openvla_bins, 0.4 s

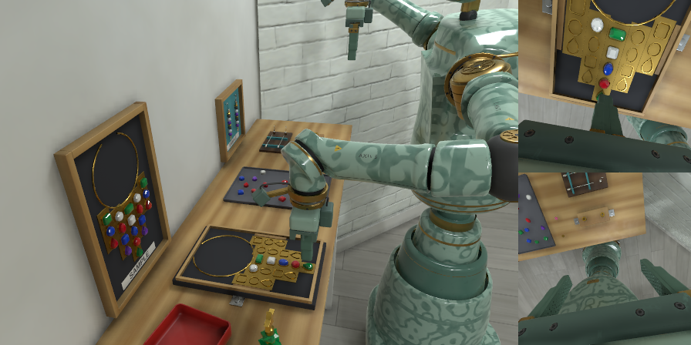R 268 -348 1124, 4 87 49, 25 -48 84, 110. L 92 155 757, 5 87 49, 24 -48 84, 0. Base. Camera 558, -4 -87 -49

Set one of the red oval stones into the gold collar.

128 128 128 128 128 128 255 122 83 191 127 105 115 46 128 128 128
